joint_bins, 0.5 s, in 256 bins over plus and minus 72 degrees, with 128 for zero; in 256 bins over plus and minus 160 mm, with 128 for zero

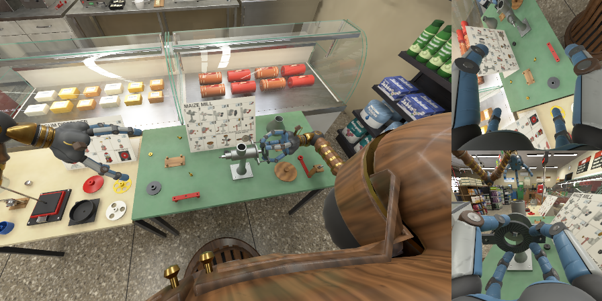R joints 96 42 -93 76 133 -93 33, 522 -383 190, 17 99 0, 69 -12 -72, 64, tips 0 -59 177, 22 -3 177, -3 24 177, -60 3 178. L joints 71 52 -68 125 -90 96 -130, 560 217 389, 10 -62 -78, -100 -7 -7, 195, tips 0 110 179, 110 0 179, 0 -110 179, -110 0 179. Torso joints 467. Base. Camera 103 -25 900, 53 -19 -82, -34 -94 0

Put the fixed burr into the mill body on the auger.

128 128 126 130 128 131 128 63 128 128 128 128 128 128 128 128 128 129 128 128 128 128 128 128 128 128 128 255 128 128 128 128 128 128 128 128 128 128 128 128 128 128 128 128
